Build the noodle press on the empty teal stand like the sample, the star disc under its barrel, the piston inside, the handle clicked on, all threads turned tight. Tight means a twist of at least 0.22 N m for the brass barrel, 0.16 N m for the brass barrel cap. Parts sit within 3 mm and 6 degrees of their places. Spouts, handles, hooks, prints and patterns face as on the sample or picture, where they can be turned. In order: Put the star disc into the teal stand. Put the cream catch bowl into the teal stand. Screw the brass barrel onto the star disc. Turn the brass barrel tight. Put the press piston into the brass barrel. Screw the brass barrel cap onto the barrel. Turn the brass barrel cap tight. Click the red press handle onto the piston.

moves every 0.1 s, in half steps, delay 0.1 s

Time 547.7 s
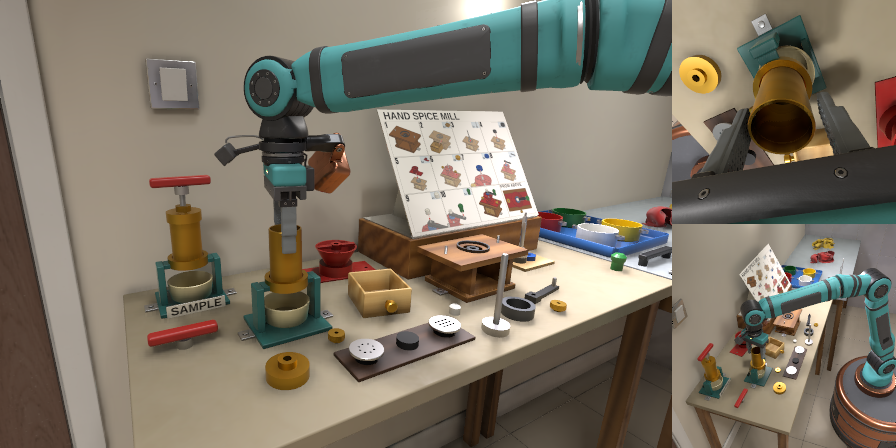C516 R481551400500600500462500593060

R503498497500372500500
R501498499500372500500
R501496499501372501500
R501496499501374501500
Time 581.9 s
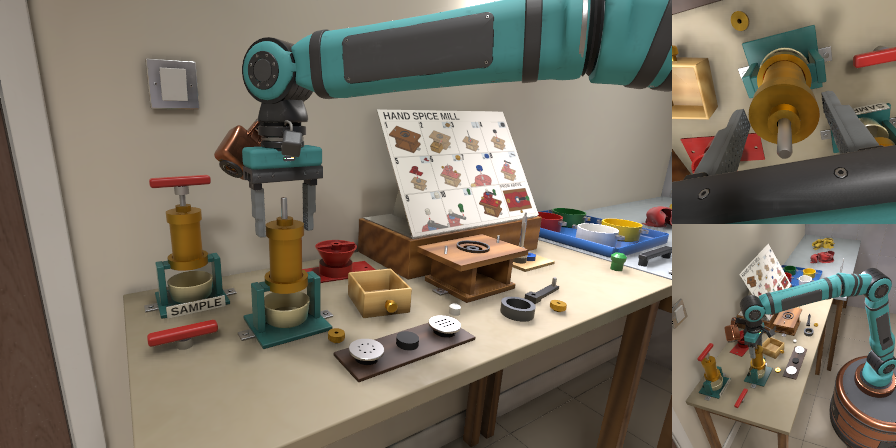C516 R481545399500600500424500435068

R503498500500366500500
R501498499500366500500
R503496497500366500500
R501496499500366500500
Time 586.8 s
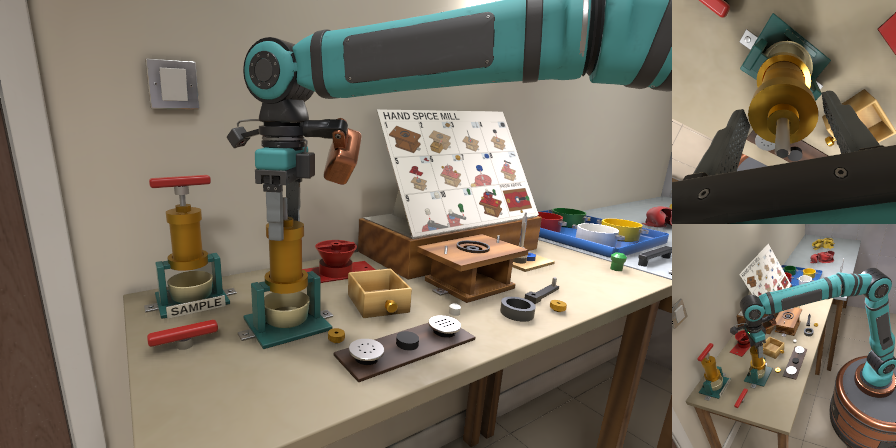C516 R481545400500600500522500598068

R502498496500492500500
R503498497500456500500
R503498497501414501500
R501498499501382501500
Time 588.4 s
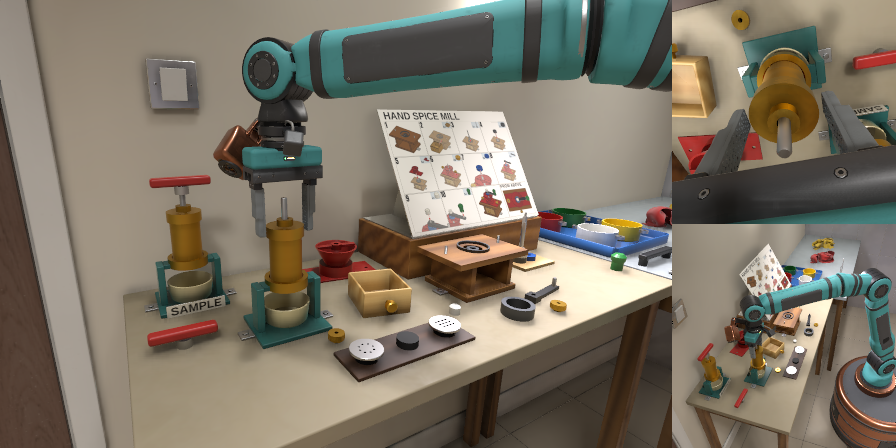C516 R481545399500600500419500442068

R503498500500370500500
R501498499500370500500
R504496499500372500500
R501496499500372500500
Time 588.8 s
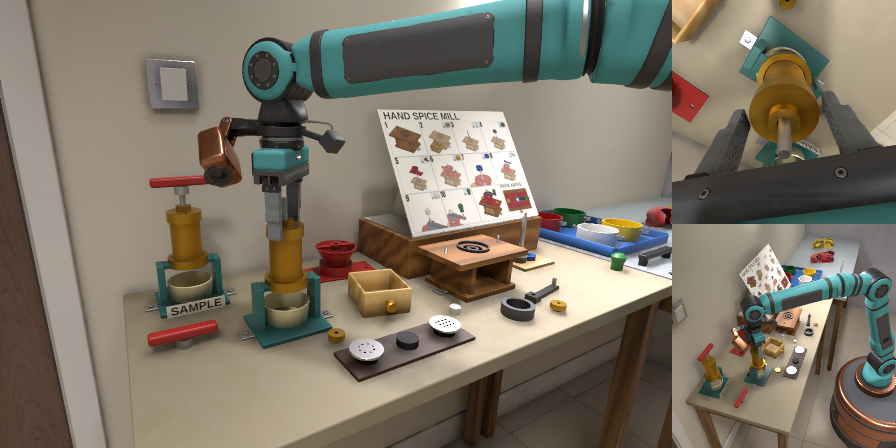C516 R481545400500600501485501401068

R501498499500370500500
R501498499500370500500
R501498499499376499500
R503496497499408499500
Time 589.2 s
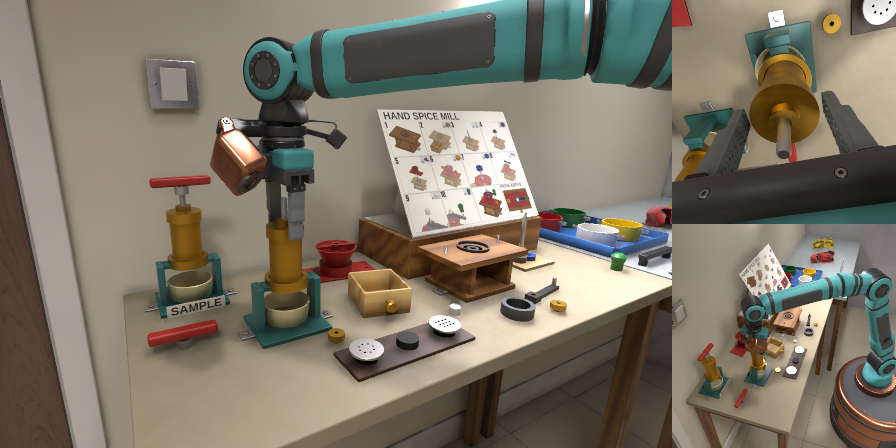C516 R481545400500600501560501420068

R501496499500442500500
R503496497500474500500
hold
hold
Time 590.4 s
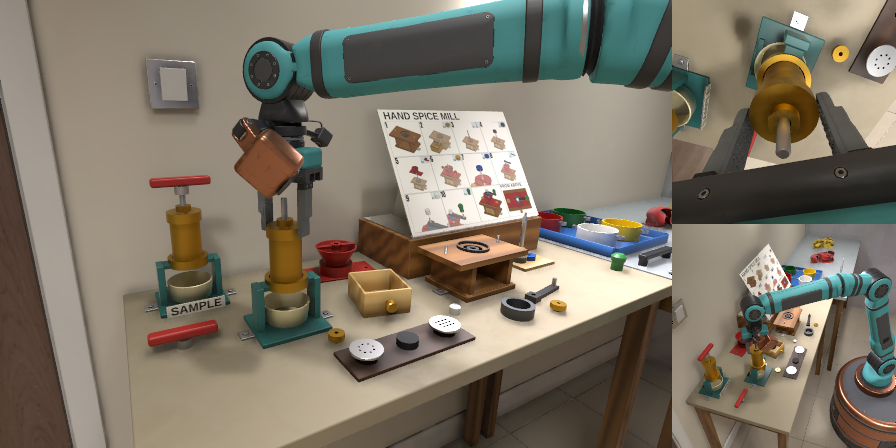C516 R481545399500600500581500441059

R501498499500630500500
R501496499500632500500
R501496499500632500500
R501496499501632501500
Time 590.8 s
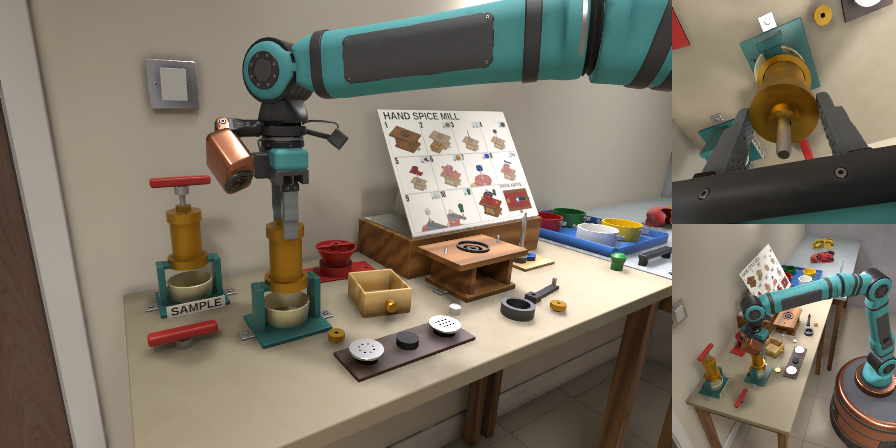C516 R481545399500600500525500403059

R501496499501632501500
R501496499501632501500
R501496499501632501500
R501496499501632501500
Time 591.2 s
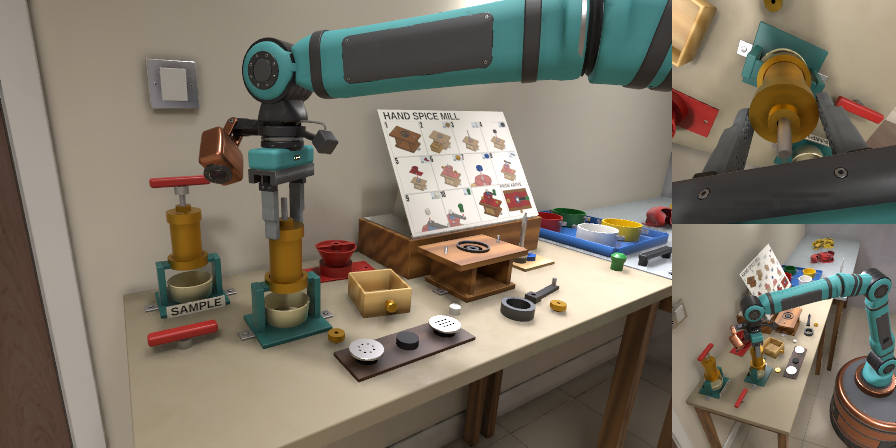C516 R481545399500600500439500421058

R501496499501632501500
R501496499501632501500
R501496499501632501500
R501496499500632500500
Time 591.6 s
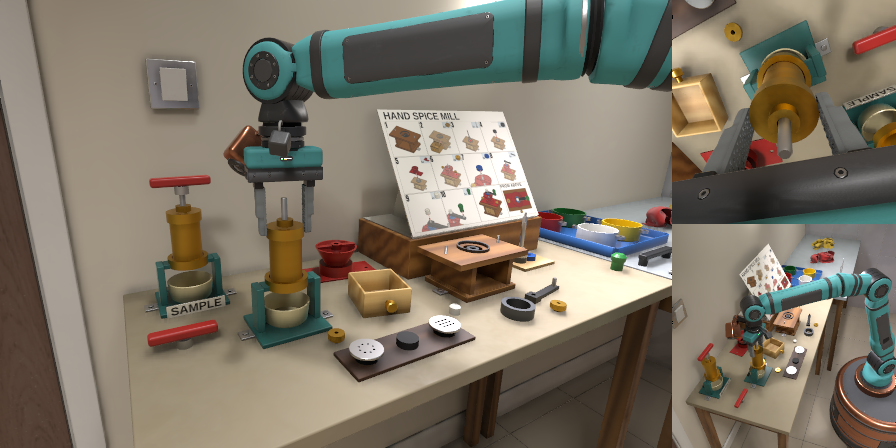C516 R481545399500600500402500479058

R501496499500634500500
R501496499500634500500
R501496499500632500500
R501496499500632500500
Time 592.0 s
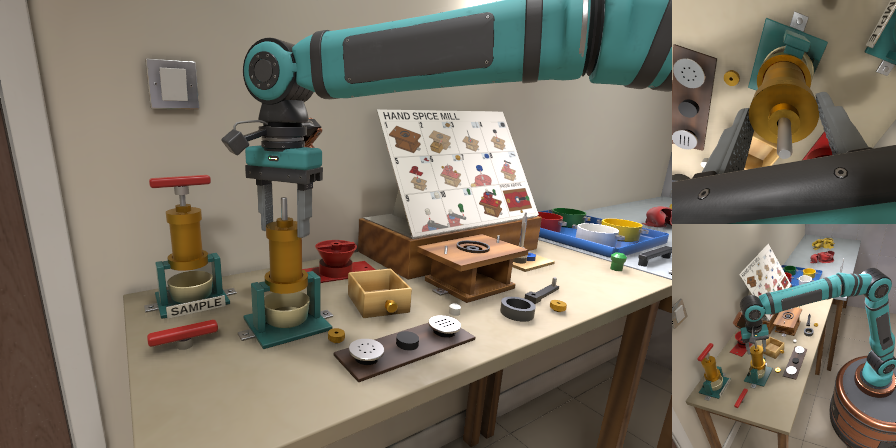C516 R481545399500600500418500557058

R501496499500628500500
R501496499500602500500
R501496499500572500500
R503496500500550500500
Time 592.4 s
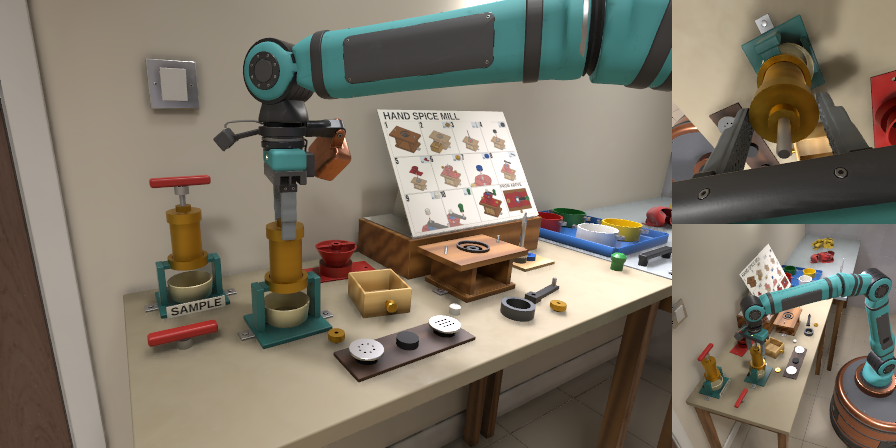C516 R481545399500600500478500598059

R503496500500536500500
R503496500500526500500
hold
hold
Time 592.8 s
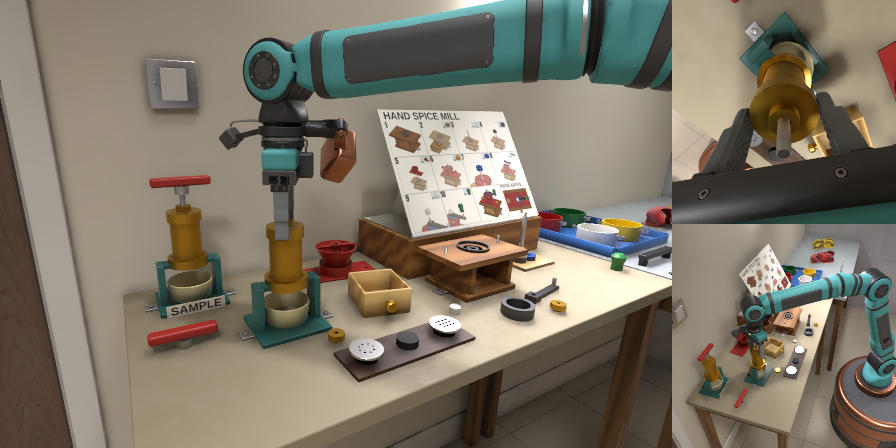C516 R481545399500600500502500600059

hold
R501496499500504500510
R501496499500502500509
hold
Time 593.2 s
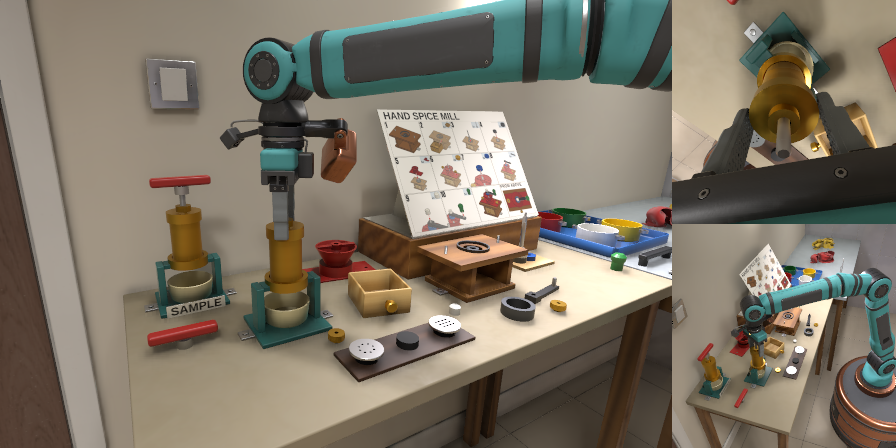C516 R481545399500600500503500600069

hold
R503494497
R503484497501498501500
R500468497501494501500
R487444493500488500500
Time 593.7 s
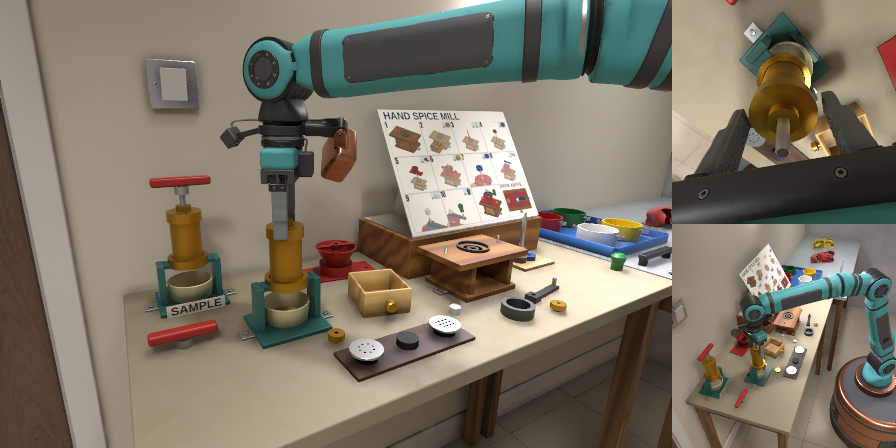C516 R481544399500600500503500600068

R469432485500484500500
R438454473500478500500
R413490461500476500500
R398526454500474500500
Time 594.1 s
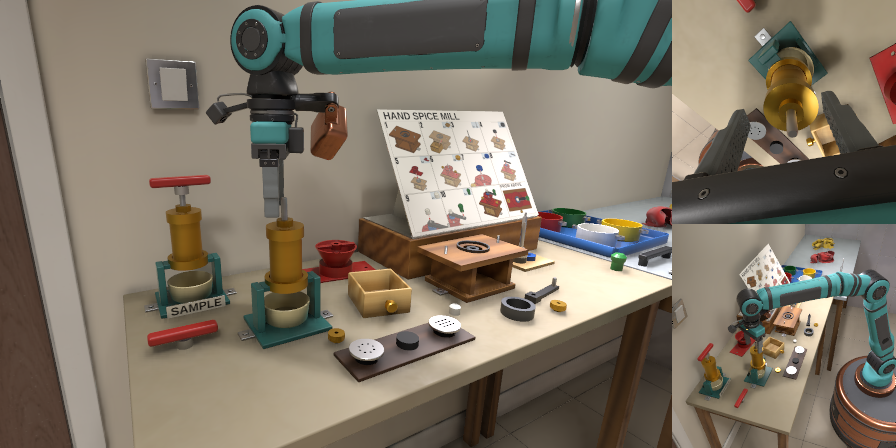C516 R476535398500600500495500600068

R395546453500474500472
R401558454500474500500
R408568458500474500500
R419584464500474500500
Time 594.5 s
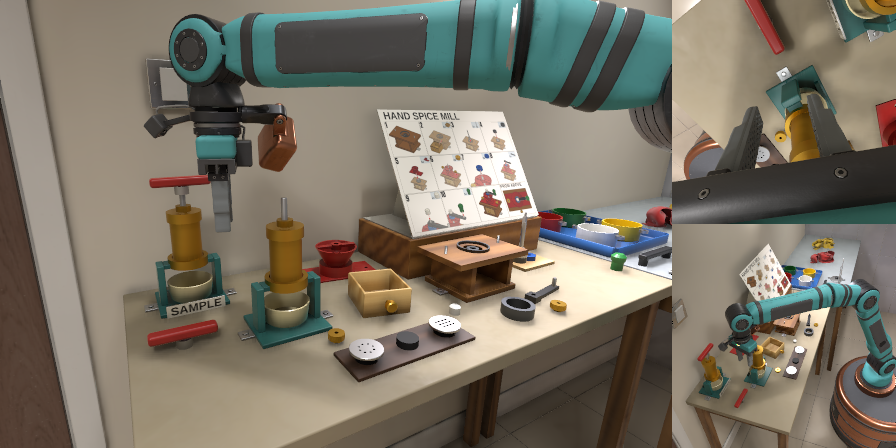C516 R458542390500600500479500598040

R436596473500474503500
R458602479500476503500
R478598488500478503500
R492578494500484500500
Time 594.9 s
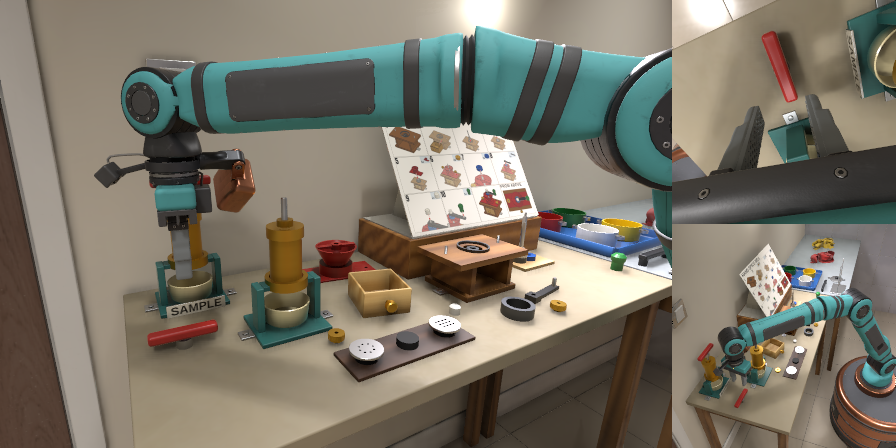C516 R445559385500600500464500593040

R497554497500488500500
R500528497
hold
hold
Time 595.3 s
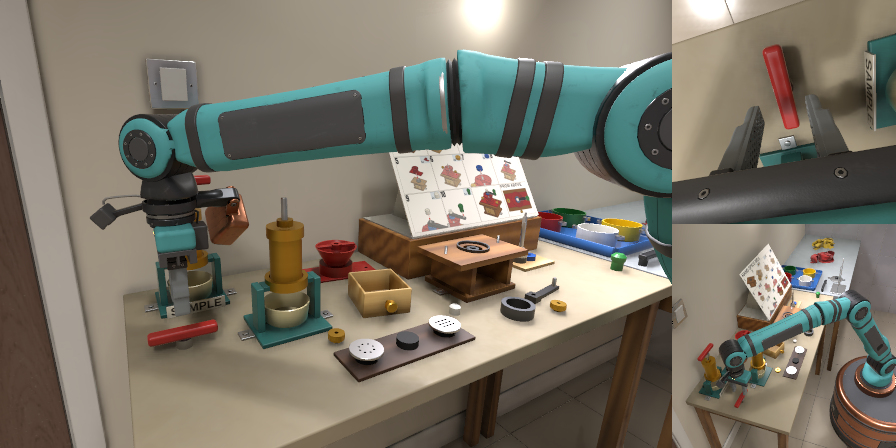C516 R443571384500600500456500590040

hold
R503508497
R503522497
R503540497
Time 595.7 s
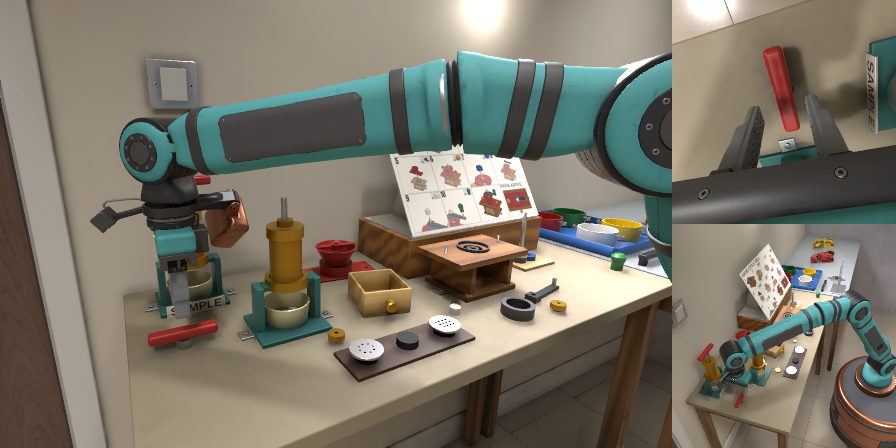C516 R443572384500600500456500590040

R501552499500498500500
R501548499
R501536499
R501516499
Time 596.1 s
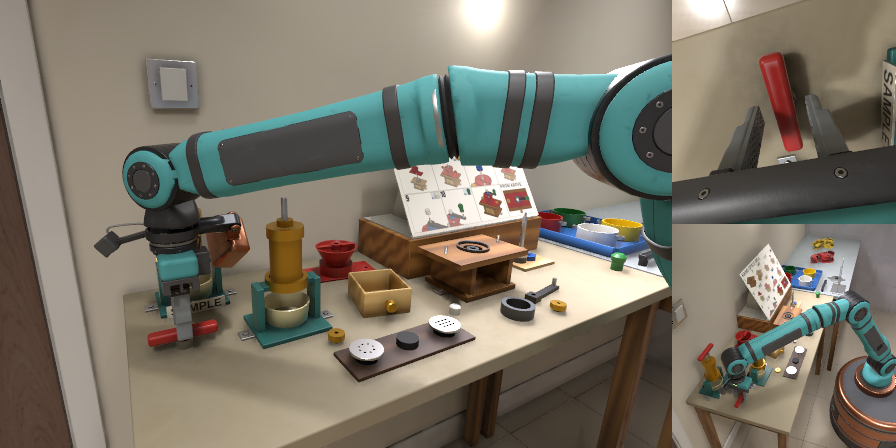C516 R443580384500600500455500589040

R503506497
hold
hold
hold
R501496499500500500460
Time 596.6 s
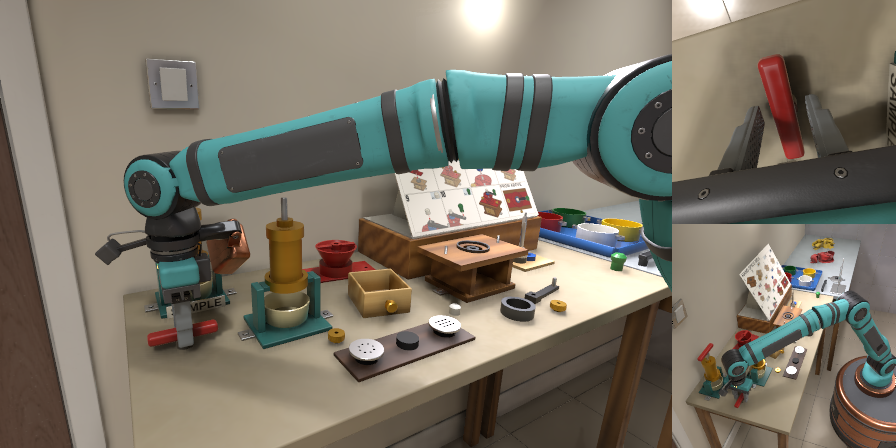C516 R444582384500600500455500589040

hold
hold
hold
R503490500
R503476500
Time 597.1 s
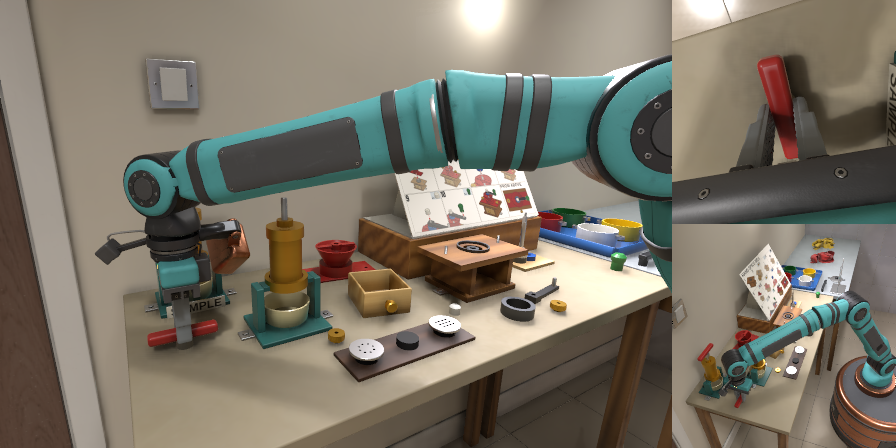C516 R443582384500600500455500589019

R507448502
R517418503
R527392508
R534376512501498501500
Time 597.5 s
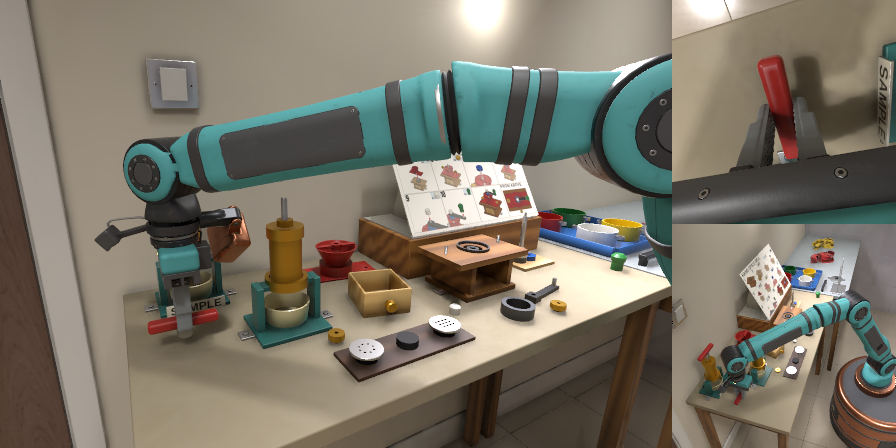C516 R444575385500600500455500589019

R536372512
R538370514500498500500
R538370514
R538370514
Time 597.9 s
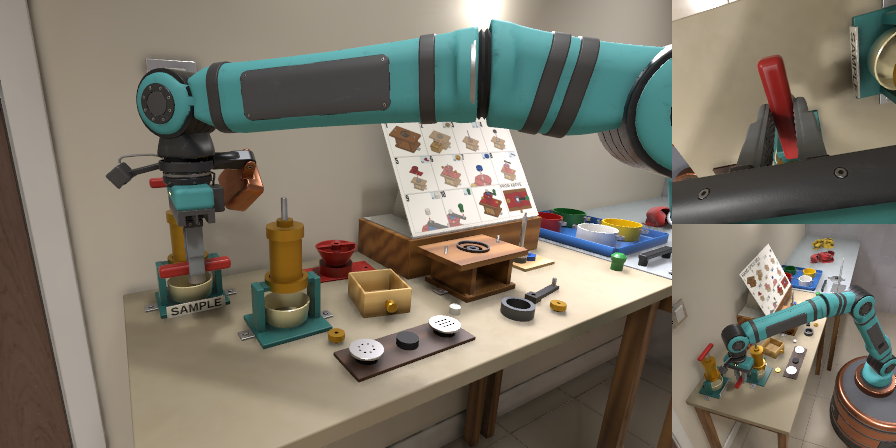C516 R450554387500600500454500589019

R541370514500498500500
R545372515
R559384521
R577404529
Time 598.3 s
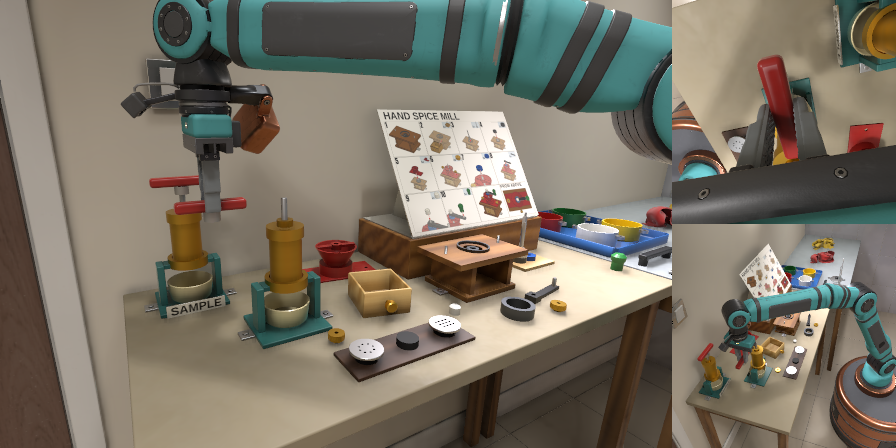C516 R458528390500600500453500588019

R595438536500498500500
R604476539
R594506535
R570518524
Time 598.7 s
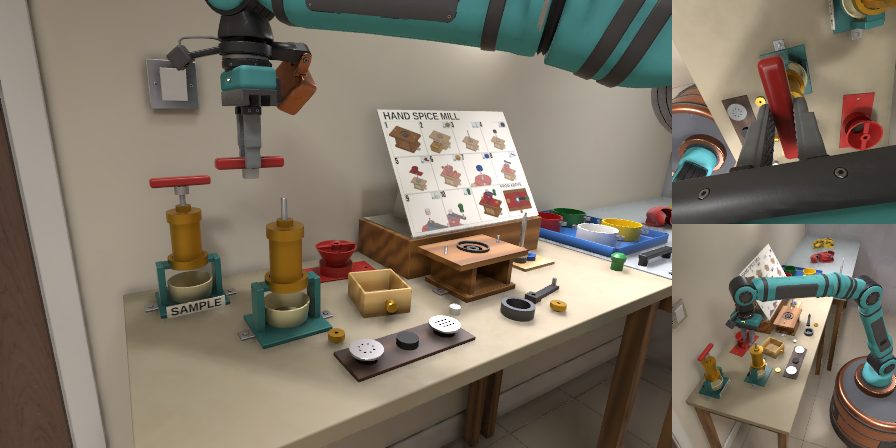C516 R472519396499600500452500588019

R542516515
R520508506
hold
R504496499
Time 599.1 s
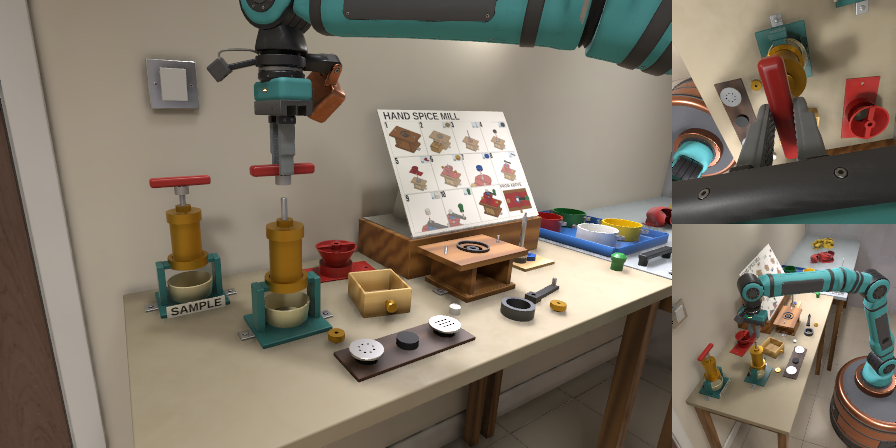C516 R481522399500600500452500588019

hold
hold
R503508497
R501520499500498500500
R501526499
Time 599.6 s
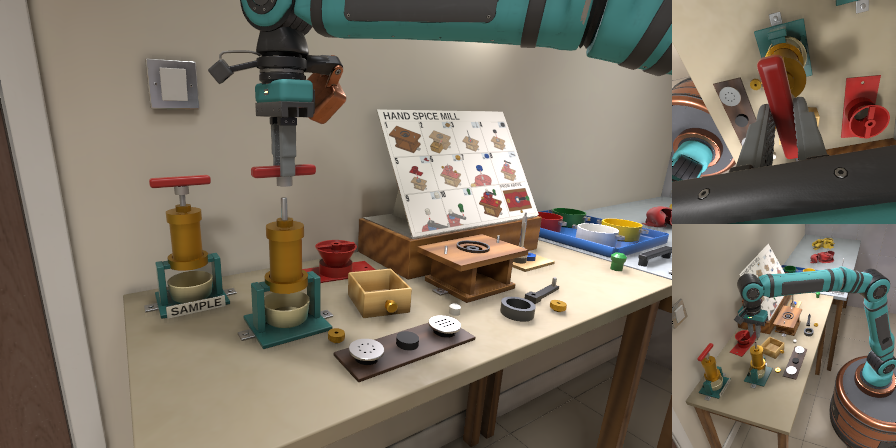C516 R481523399500600500452500588019

R501526499
R503524497
R503526497
R501526499
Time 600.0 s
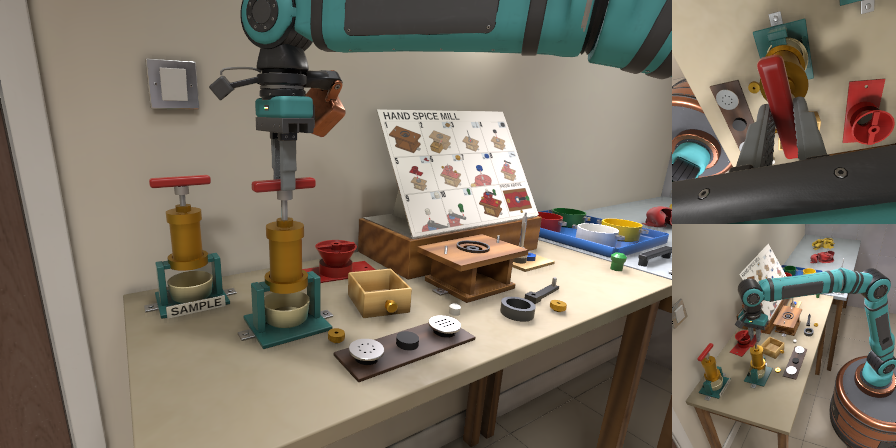C516 R481529399500600500452500588019

R501528499
R501526499
R501530499
R500532500
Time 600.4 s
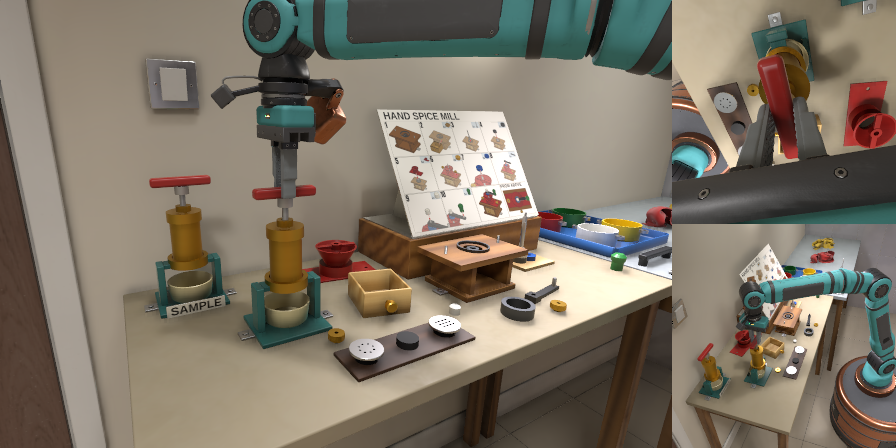C516 R481531399499600500452499588019

R500532500
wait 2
R501522499
R501512499
R501504499
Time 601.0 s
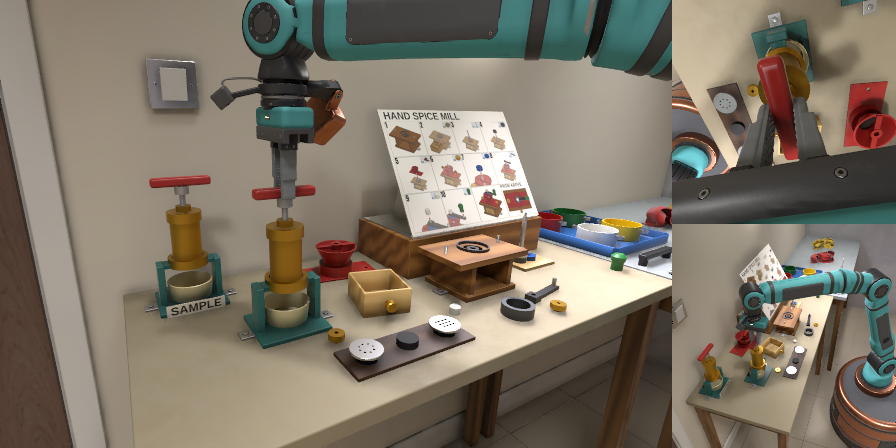C516 R481531399499600500452500588019

R501498499500500500531
R504496499
hold
hold
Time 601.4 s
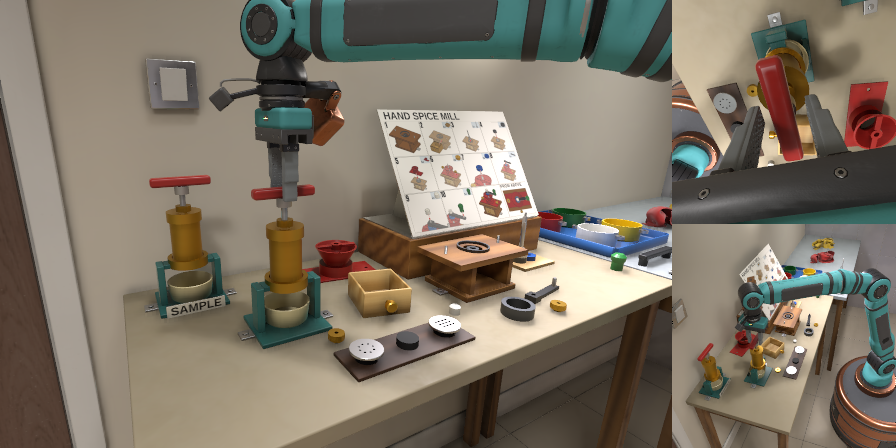C516 R481532400500600500452500588050

R503492497
R501486499
R501472499
R501448499
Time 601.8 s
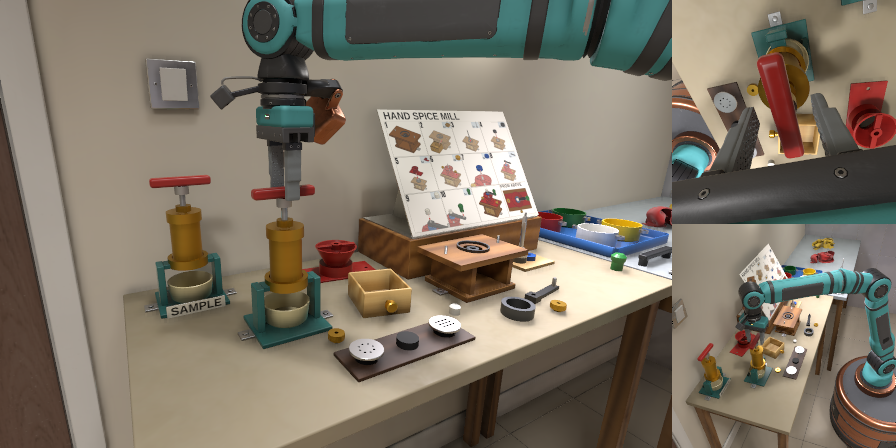C516 R481531400500600500452500588050

R503426497500500500540
R503412497500500500540
R503412497500500500540
R501428499500500500533
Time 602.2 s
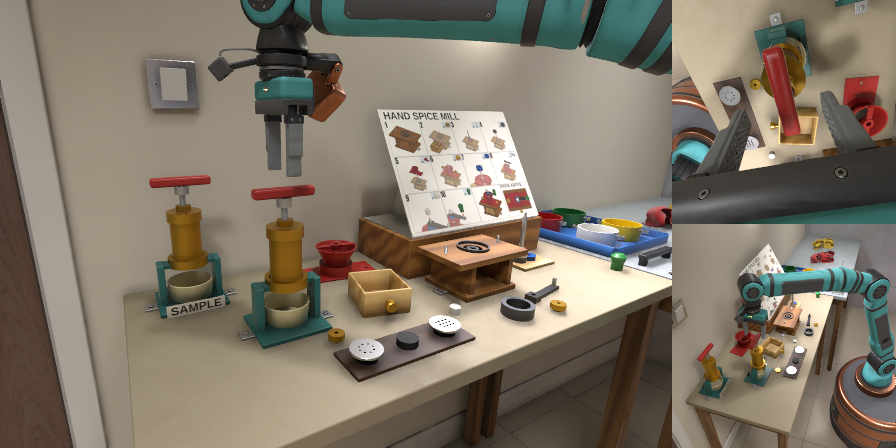C516 R481520399500600500452500588077

R501450499
R501474499
R503488497
hold
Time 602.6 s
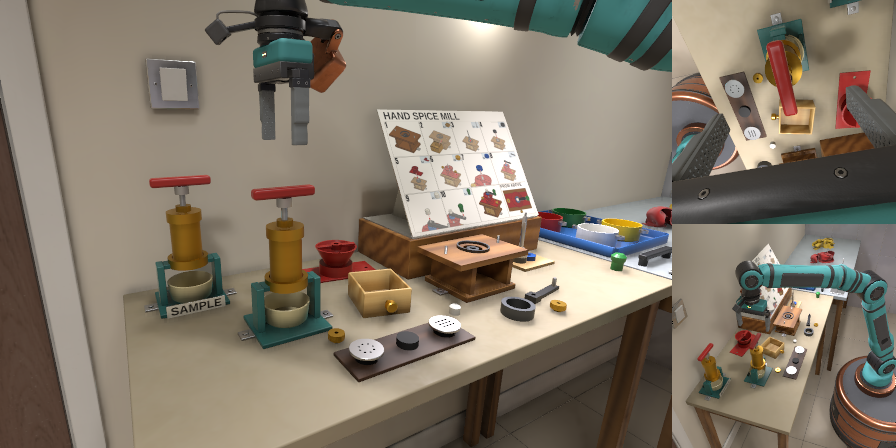C516 R481510400500600500452500588110

R503496497
hold
R501494499
R501486501
R497478508499500501500
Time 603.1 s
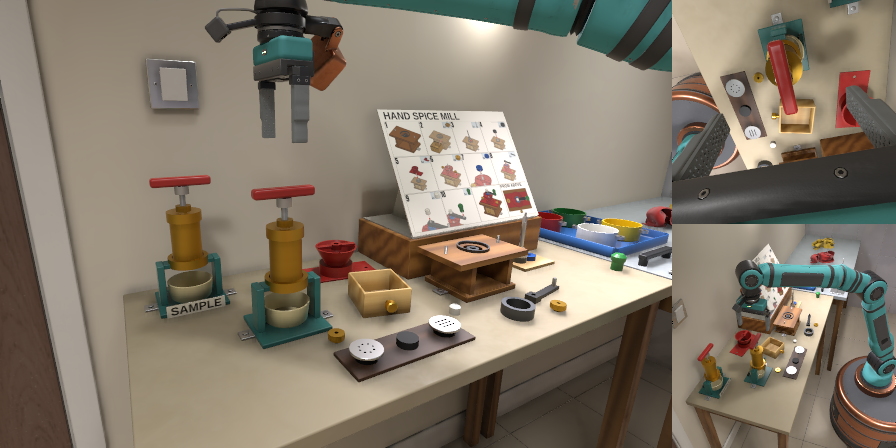C516 R481509399500600500452500588110

R484486529491500505500
R469506554481502512500
R456530578473504518500
R451548585468504522500
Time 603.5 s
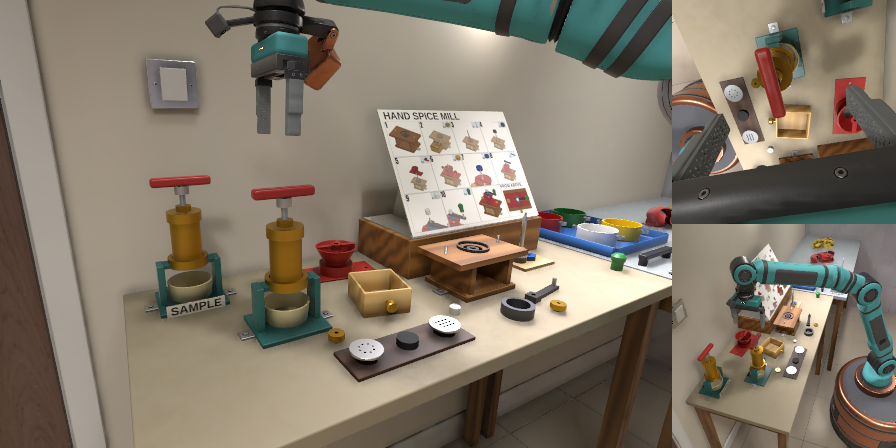C516 R477509406495600493452504588110

R456566578471502522500
R461582567477502519500
R475598546486502511500
R484610529494502506478
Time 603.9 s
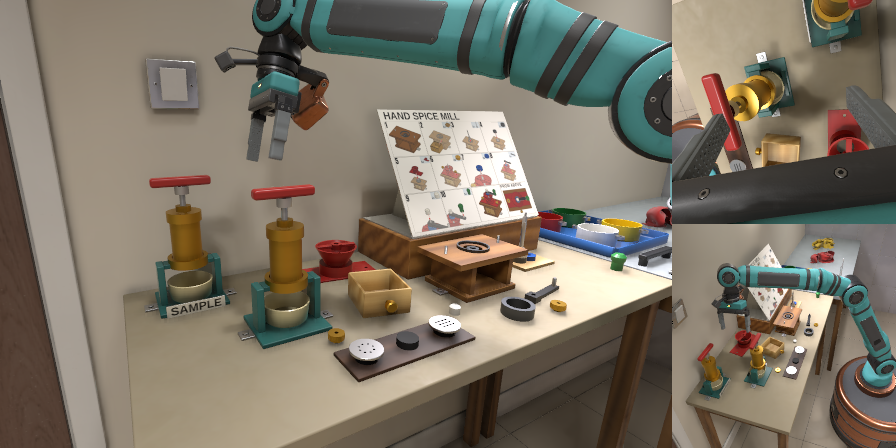C516 R469521420483596477452513587110

R493618513
R500620503
R503622500500500500500
R503622500
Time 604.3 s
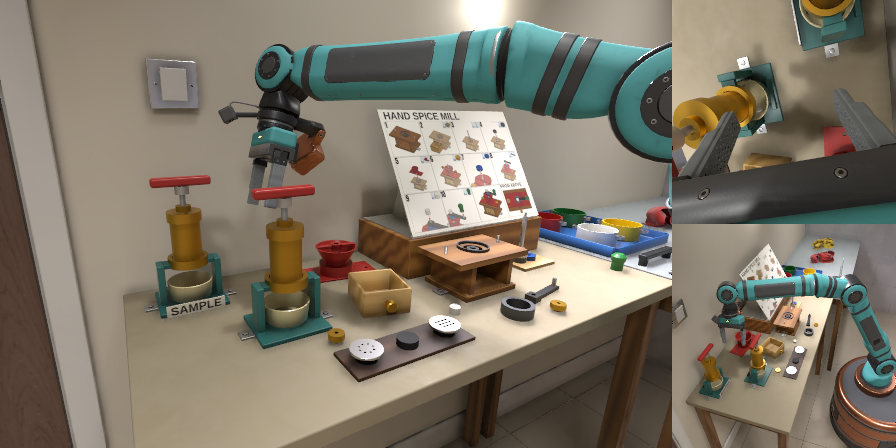C516 R468543422482595475453514587088

R503622500
R501620499
R503614497
R503604497
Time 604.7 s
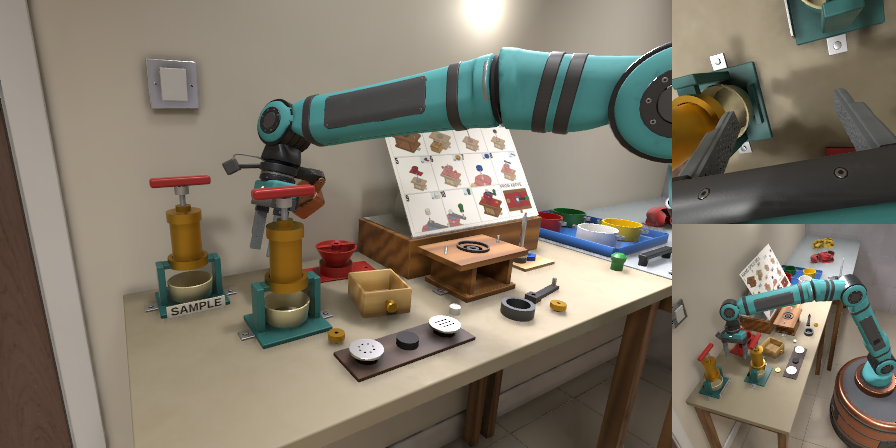C516 R468565423482595475453514587088

R504580499
R503554497
R504526496
R506508492
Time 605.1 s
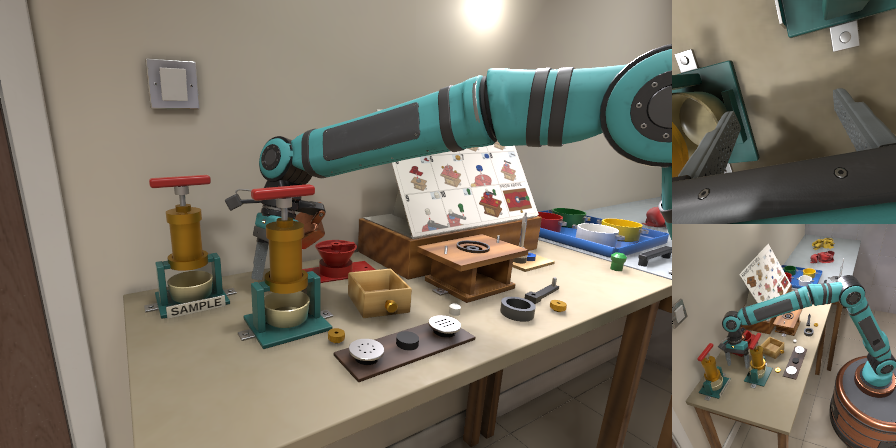C516 R468579422482595475453514587088

R507498490
R507494487
R509496486
R507496487
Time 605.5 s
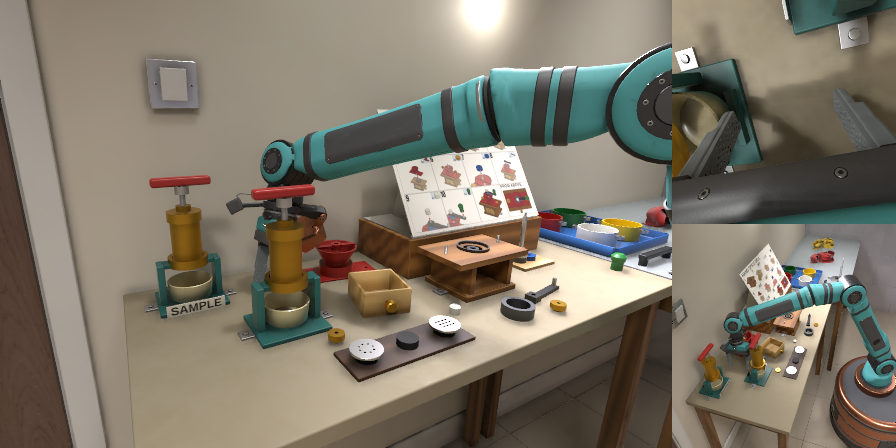C516 R469580421482595475453514587088

R506498492
hold
hold
hold
R498486507
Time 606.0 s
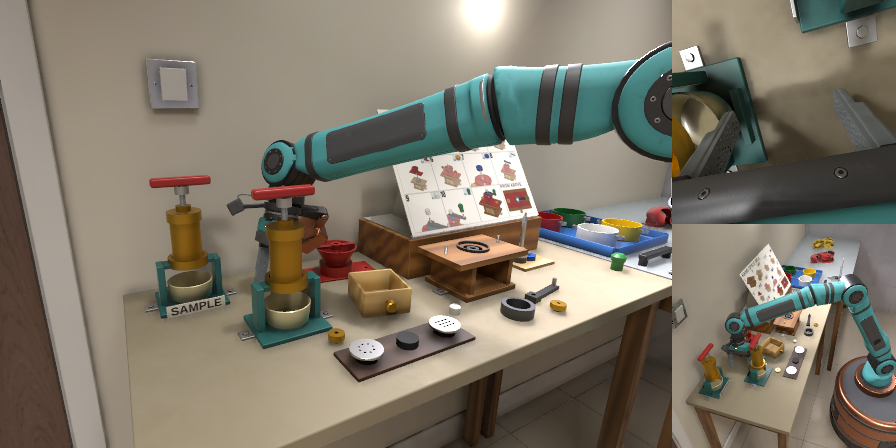C516 R469580420482595475453514587088

R494472514
R493440515
R496410507
R500382500
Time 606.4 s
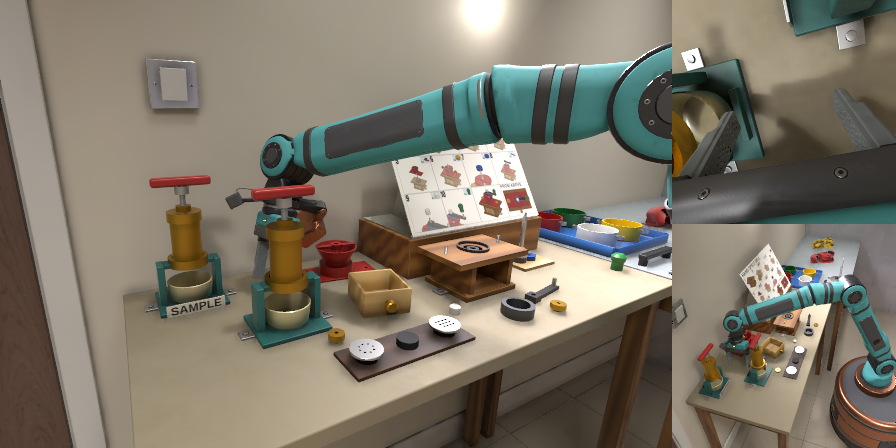C516 R468576422482595475453514587088

R503368497
R503364500504500499500
R504364502509500495522
R506364503519498488500
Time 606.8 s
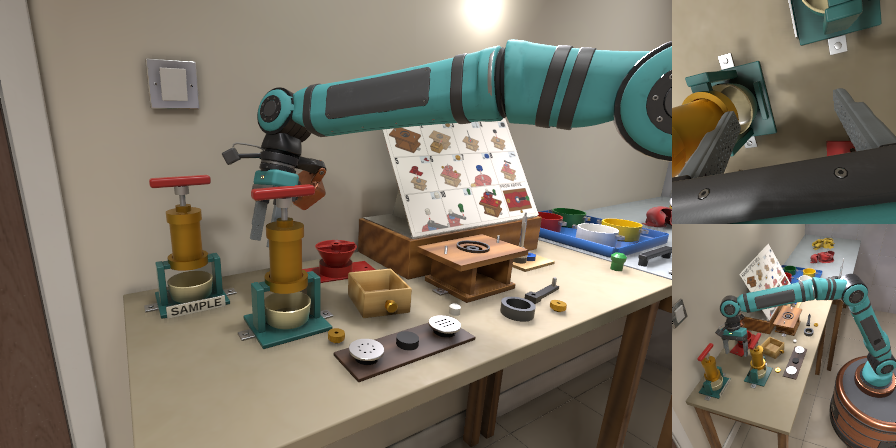C516 R468555422482595476453513587088

R506366503525498482500
R507370504530498480500
R507380504529498481500
R507404504523498484500
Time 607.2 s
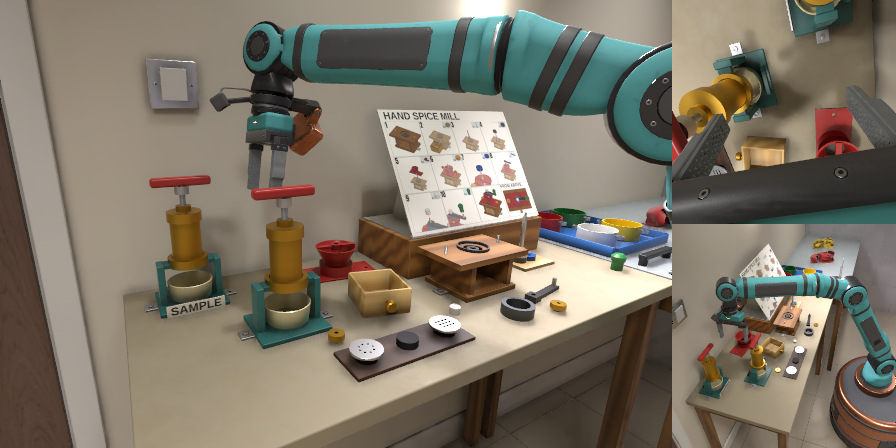C516 R469531423492599488453506588110

R504432502516498488500
R503466500
hold
hold
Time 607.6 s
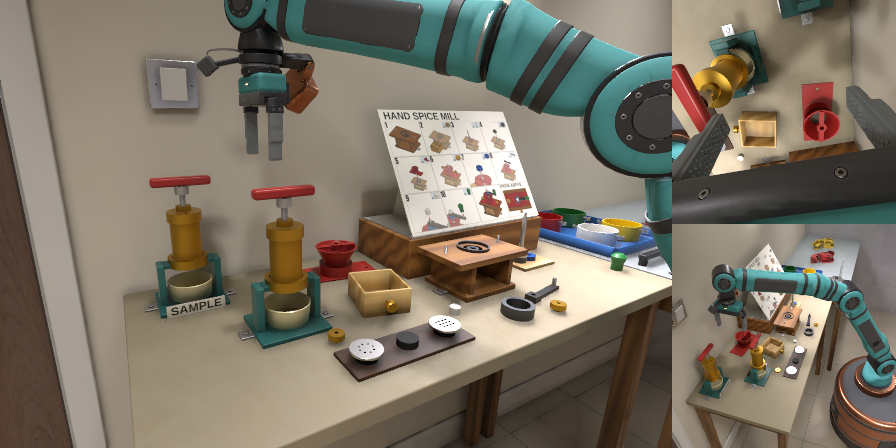C516 R469518424500600500452500588110

R503496497
hold
hold
hold
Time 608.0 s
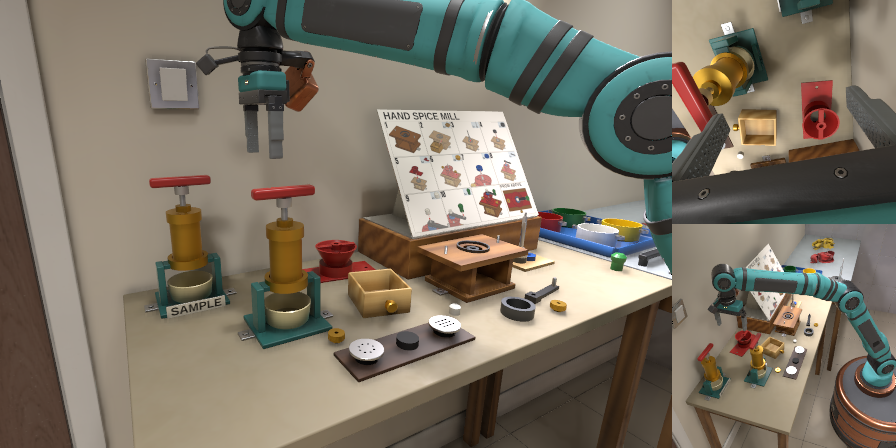C516 R470518424500600500452500588110

hold
hold
hold
hold
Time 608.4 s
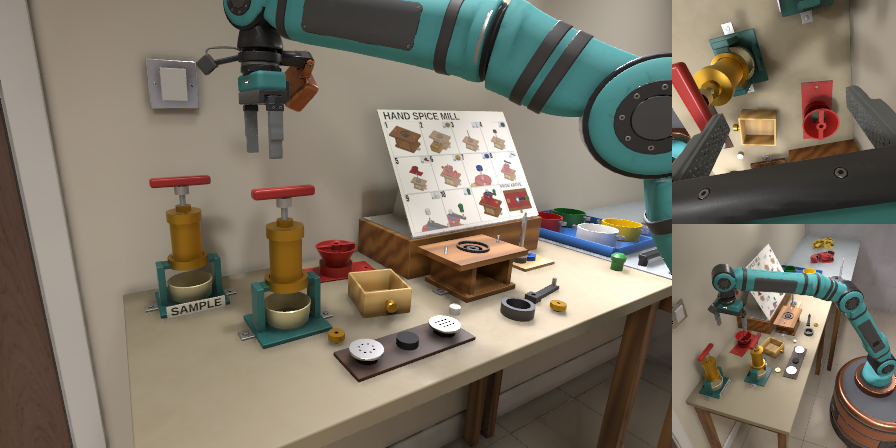C516 R470518424500600500452500588110

done
